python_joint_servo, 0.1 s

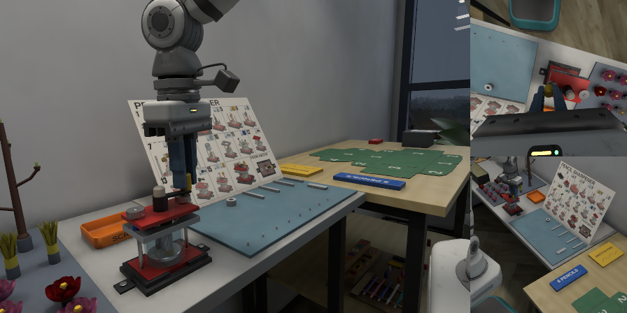R joints -20 15 110 0 55 10, 498 160 132, 1 0 -100, -17 98 0, 17. Torso joints 390. Camera 184 458 245, 57 -80 -19, -82 -58 -5
arm.servo_j([-0.350, 0.264, 1.919, 0.001, 0.953, 0.176])
arm.gripper.move(0.017)
torso.move(0.390)

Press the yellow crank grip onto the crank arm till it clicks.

arm.servo_j([-0.350, 0.280, 1.927, 0.002, 0.932, 0.176])
arm.gripper.move(0.000)
